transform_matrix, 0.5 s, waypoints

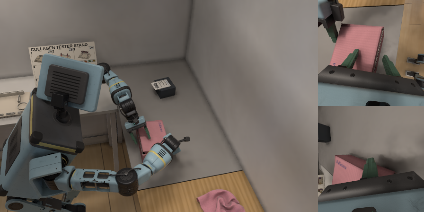R 699 -79 62, 26 58 -77, 35 -80 -49, 0. L 535 -33 91, 28 -53 -80, -94 1 -34, 70. Base. Camera 272 -1158 1464, 21 69 -69, 97 -25 5
right matrix: 0.902 0.345 0.261 0.699 0.139 -0.802 0.581 -0.079 0.410 -0.488 -0.771 0.062; gripper: 0.000
left matrix: -0.191 -0.940 0.282 0.535 -0.848 0.013 -0.529 -0.033 0.494 -0.341 -0.800 0.091; gripper: 0.070
base: 0.000 0.000 0.000

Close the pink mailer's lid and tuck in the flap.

right matrix: 0.901 0.345 0.261 0.699 0.139 -0.802 0.581 -0.079 0.410 -0.488 -0.771 0.062
left matrix: -0.187 -0.943 0.275 0.532 -0.849 0.015 -0.528 -0.032 0.493 -0.332 -0.804 0.074
